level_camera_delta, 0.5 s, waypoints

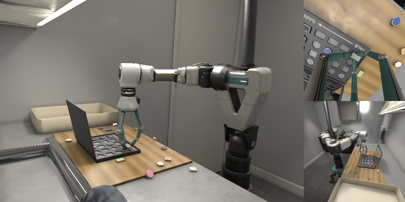R -88 344 869, 0 100 -1, 58 0 -81, 17, tips 0 -15 199, 13 8 199, -14 7 199. Base. Camera 1228, 1 18 98, 100 -4 0

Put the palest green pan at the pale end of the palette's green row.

R498512501500499500485t500502499i493498498m507498498 B500500500
